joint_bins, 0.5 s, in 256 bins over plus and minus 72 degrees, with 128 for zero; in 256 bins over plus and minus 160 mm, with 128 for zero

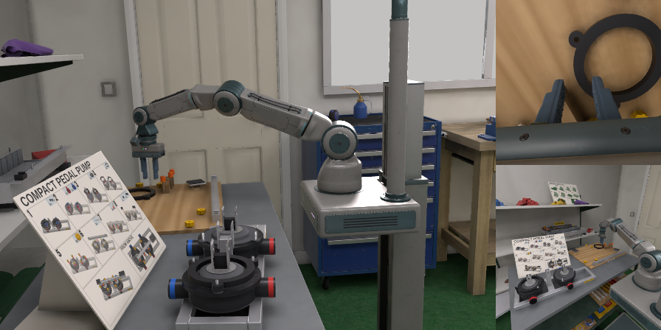R joints 12 63 -24 47 22 74 -103, 709 -250 951, 0 0 -100, 95 -30 0, 31. Torso joints 545. Base. Camera 434 1627 1399, -5 -97 -22, -100 6 -4

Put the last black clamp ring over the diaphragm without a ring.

128 131 129 130 128 123 128 73 128 128 128 128
